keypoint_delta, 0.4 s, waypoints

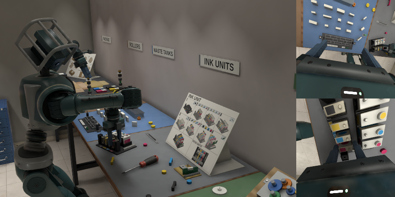R -198 655 1549, 1 100 -1, 72 0 69, 45. L -395 384 1979, 36 93 -1, 37 -16 -91, 110. Base. Camera 703, -1 27 96, 100 4 0

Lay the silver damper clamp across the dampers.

R500491500495500495505500505 L500500500 B500500500
